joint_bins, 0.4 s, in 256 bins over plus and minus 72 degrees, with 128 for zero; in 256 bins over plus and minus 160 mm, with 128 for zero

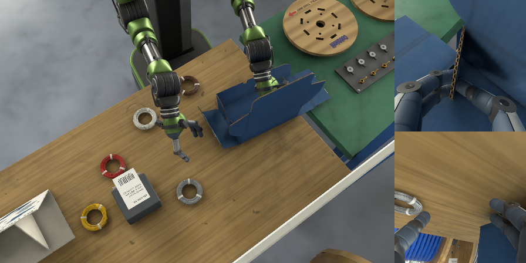R joints 5 13 89 -15 -48 -121, 694 -252 56, 48 28 -83, -65 75 -11, 83, tips 0 -52 146, 12 48 147, -12 49 147. L joints -17 15 78 -4 -37 129, 701 118 25, 55 41 -73, 60 -80 0, 0, tips 0 0 141, 12 -13 145, -12 -14 145. Torso joints 615. Base. Camera 1121 -449 1217, -36 19 -91, 45 89 0

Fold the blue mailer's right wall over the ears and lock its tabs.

123 133 126 131 105 143 141 128 130 127 128 127 128 128 126 128 128 128 128 128 128 128 0 128 128 128 128 128 128 128 128 128 128 128 128 128
